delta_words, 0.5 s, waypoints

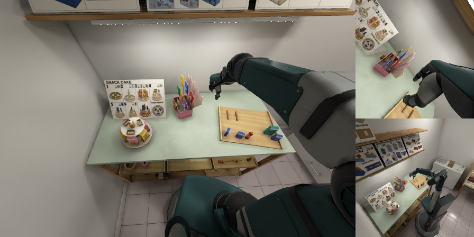R 184 405 459, 13 99 3, -20 0 98, 29, tips 15 16 124, 15 78 126, 6 43 74. Base. Head 19 54. Camera 774, 0 80 59, 100 0 0

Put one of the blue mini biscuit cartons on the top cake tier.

R right 149 down 128 near 25 cw 20 tipleft 1 open 1t500499500i500501500m500500500 B500500500
